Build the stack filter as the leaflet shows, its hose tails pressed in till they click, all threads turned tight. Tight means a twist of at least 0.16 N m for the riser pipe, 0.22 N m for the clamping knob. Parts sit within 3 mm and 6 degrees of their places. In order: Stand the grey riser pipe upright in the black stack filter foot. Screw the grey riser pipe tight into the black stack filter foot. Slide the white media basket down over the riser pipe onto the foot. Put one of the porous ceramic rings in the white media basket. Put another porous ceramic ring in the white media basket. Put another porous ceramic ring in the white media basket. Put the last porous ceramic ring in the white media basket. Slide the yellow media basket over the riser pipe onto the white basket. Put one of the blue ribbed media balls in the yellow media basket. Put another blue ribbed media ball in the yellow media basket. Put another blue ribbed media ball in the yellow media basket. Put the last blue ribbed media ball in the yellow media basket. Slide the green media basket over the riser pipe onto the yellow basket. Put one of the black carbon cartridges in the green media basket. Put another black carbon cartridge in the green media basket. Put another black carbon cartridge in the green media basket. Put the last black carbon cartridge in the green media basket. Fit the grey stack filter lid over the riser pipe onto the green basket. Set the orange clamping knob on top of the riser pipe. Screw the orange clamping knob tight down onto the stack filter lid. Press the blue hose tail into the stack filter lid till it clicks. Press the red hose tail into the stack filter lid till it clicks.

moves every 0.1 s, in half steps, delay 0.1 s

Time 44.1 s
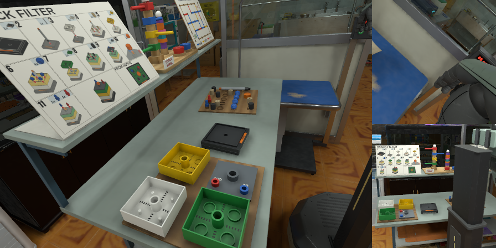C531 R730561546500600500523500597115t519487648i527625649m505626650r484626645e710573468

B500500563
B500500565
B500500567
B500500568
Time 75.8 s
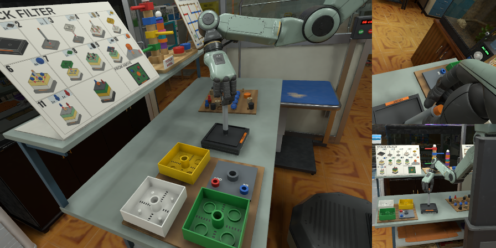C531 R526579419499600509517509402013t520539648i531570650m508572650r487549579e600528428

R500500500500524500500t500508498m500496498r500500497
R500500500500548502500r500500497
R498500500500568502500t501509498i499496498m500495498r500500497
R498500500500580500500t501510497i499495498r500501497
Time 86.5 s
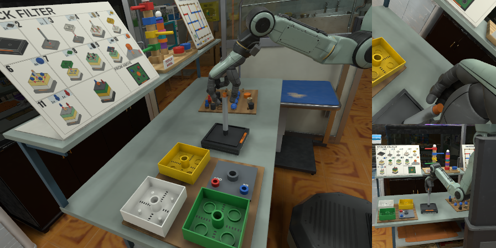C531 R526580419509600499403509524029t520532649i530580650m508580650r487548576e632549415

R500498500498428500500
R498498500498426500500
R500500500500426500500
R500500500500424500500
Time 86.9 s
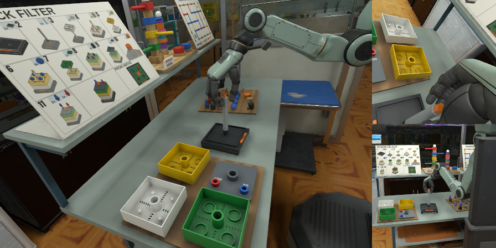C531 R526580419508600503405509470027t520533649i530579650m508579650r487548580e629548420

R500500498498422500500
R500498500498422500500
R500500500500418498500
R500500500500416498500m500499500
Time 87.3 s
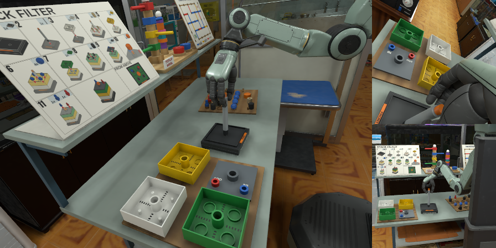C531 R526580419505600508437509423027t520533649i530579650m508579650r487548580e620542425

R500498500500422500500t500503500i500496500m500497500
R500498500500434500500t500503499i500498499m500498499r500500499
R502498498500456498500t500508498i500497499m500496498r500500497
R502498500500482498500t500502500i500498500m500497500r500500501
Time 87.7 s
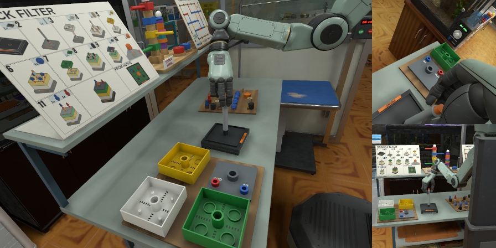C531 R526580419500600509490509401023t520535649i530577650m508577650r487548580e607534427

Rt500502501m500496501r500500501
Rt500496501i500497501m500497501
R500500500i500496500m500495500
Ri500495500m500500499
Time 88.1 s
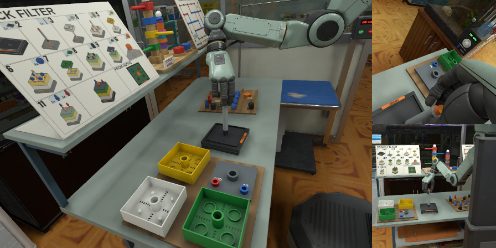C531 R526580419500600509498509400017t520538649i530575650m508573650r487548580e605532428

Ri500495500
Ri500495500
Ri500495500
Rt500505499i500498499m500498500
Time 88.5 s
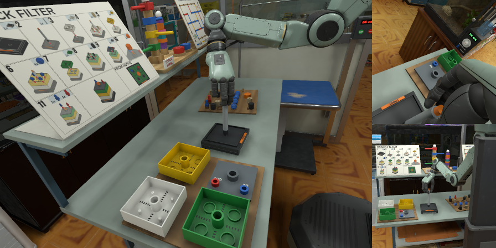C531 R526580419500600509498509400018t520534649i531570650m508573649r487548580e605532428

Rt501510498i499497498m500496499r500500497
Rt501514497i499495497m499494498r500500496
Rt501508498i499496498m499496498
Rt500506499i499496499r500500497
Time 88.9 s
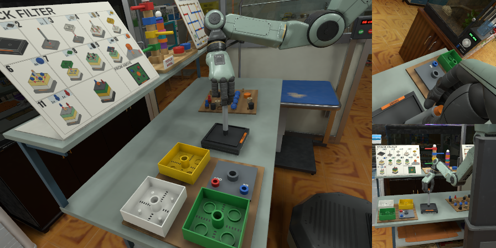C531 R526580419500600509498509400012t520539648i531568649m508572649r487549577e605532428

R500500500500514500500m500496499r500500497
R498500500500538500500r500500497
R498500500500560500500t500507498i499495499m500495499r500501497
R498500502500578500500t501508497i499494498m500494498r500501497
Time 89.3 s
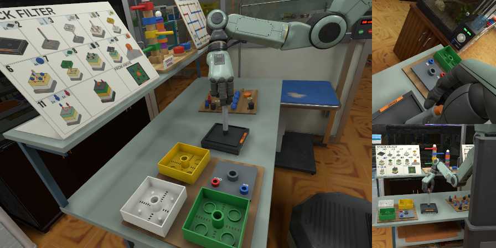C531 R526580419502600509485509402011t520540648i531568650m508572649r487549573e608534427

R498500502498584502500t501510497i499493498r500501497
R500500502500582502500m500493497r500501497
R500500502500580500500
R500500502500576500500r500501498
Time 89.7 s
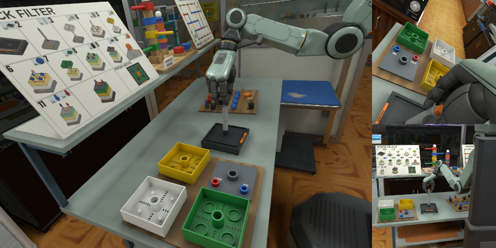C531 R526580419507600506426509433010t520540648i531568650m508572650r487550569e623545423

R501500504500574502500
R501500504502572502500
R503500504502572500500
R503500504500570500500
